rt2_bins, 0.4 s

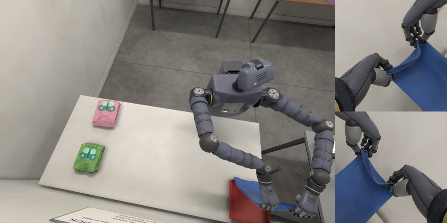R 667 103 350, 48 1 -88, 86 20 47, 0, tips 16 44 123, 21 57 125, 4 57 125, -13 53 122, -27 55 110. L 692 240 349, 44 -17 -88, -74 49 -47, 0, tips 16 -43 122, 21 -57 125, 4 -58 124, -12 -55 122, -28 -56 109. Base. Camera 559 -423 1298, -42 1 -91, 0 100 1

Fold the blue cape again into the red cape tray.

0 140 126 122 127 127 128 255 128 128 128 128 128 128 128 128 128 128 128 128 128 128 128 139 126 123 128 126 128 255 128 128 128 128 128 128 128 128 128 128 128 128 128 128 128 128 128 128
